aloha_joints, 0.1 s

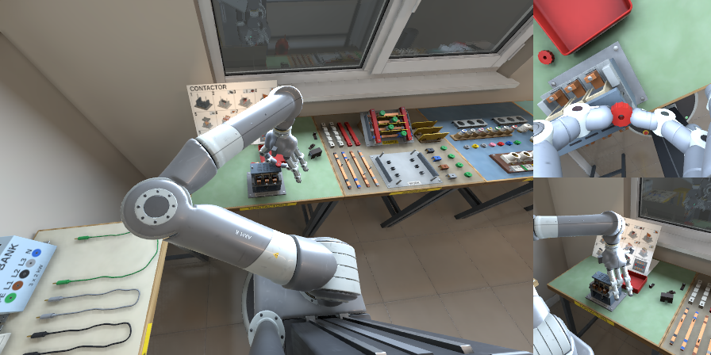R joints -80 66 -105 123 27 108 37, 455 76 131, 0 0 -100, -47 -88 0, 18, tips 0 -23 157, 30 105 172, 0 19 159, -30 96 176. Torso joints 644. Base. Head -3 56. Camera 11 153 702, 56 -3 -83, -6 -100 0
[-1.392, 1.157, -1.840, 2.149, 0.474, 1.886, 0.652, 0.12, 0.000, -0.023, 0.157, 0.030, 0.105, 0.172, 0.000, 0.019, 0.159, -0.030, 0.096, 0.176, 0.644, 0.000, 0.000, 0.000, -0.060, 0.974]

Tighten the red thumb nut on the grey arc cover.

[-1.346, 1.275, -1.888, 2.143, 0.458, 2.046, 0.967, 0.02, 0.000, -0.017, 0.154, 0.030, 0.100, 0.174, 0.000, 0.009, 0.155, -0.030, 0.095, 0.176, 0.645, 0.000, 0.000, 0.000, -0.060, 0.973]
